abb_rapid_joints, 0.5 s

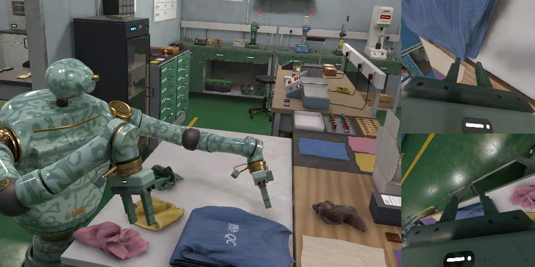R joints 98 21 -55 80 121 -141 7, 622 -143 1071, 29 4 -96, -95 -10 -29, 49. L joints 71 48 -43 67 93 -81 61, 692 406 905, 53 -20 -82, -39 80 -45, 35. Torso joints 250. Base. Camera 1225 -729 1599, -56 75 -34, 79 61 5
T_ROB_R: MoveAbsJ [97.6,21.4,-55.2,79.6,120.7,-141.2,7.1], vmax, fine, tool0;
T_ROB_R: g_MoveTo 48.5;
T_ROB_L: MoveAbsJ [70.9,47.9,-43.2,66.7,93.3,-80.6,61.0], vmax, fine, tool0;
T_ROB_L: g_MoveTo 34.5;
Set_torso [250.0];
Set_base [0.0,0.0,0.0];

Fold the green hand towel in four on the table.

T_ROB_L: MoveAbsJ [77.7,51.7,-47.6,78.9,95.6,-97.0,76.9], vmax, fine, tool0;
T_ROB_L: g_MoveTo 41.5;
Set_base [-0.1,0.1,0.0];
